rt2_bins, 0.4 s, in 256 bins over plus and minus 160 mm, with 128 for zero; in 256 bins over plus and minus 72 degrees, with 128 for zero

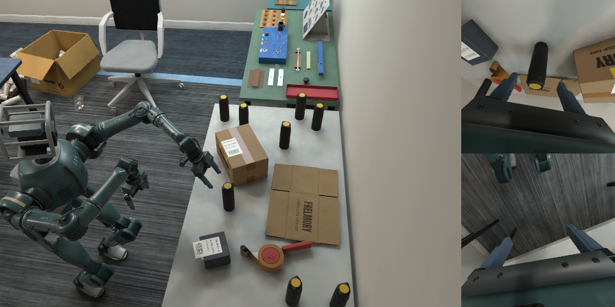R 412 57 185, 0 0 -100, 0 100 0, 110. L 682 253 192, 53 0 -85, 0 100 0, 80. Base. Camera 1181 -686 1496, -27 62 -73, 93 36 -4

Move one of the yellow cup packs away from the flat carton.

0 128 128 128 128 128 128 0 145 130 84 128 109 129 84 128 128 128
